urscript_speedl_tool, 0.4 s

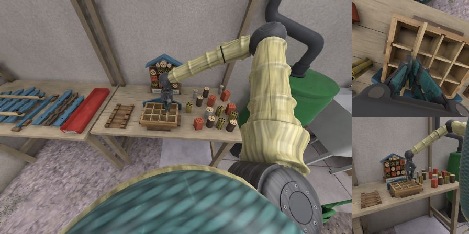R -59 619 618, 0 100 -2, -100 0 6, 5. Head -26 49. Camera 736, 0 76 65, 100 0 0

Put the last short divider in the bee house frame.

speedl(in_tool([0.002, 0.001, 0.058, 0.00, -0.05, 0.00]), a=5)
rq_move(255)
set_head([0.00, 0.00])
